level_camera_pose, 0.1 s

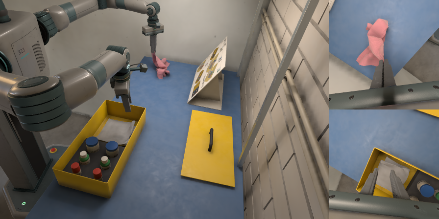R -118 600 752, 8 97 22, 6 22 -97, 36. L -34 633 1381, 4 100 2, -86 5 -51, 2. Base. Camera 765, 4 63 77, 100 -6 0
R471650438508597522506522403036 L492658595504600502414505449002 B500500500

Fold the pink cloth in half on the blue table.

R470649444516593532522528407036 L491642595503600502414504449005
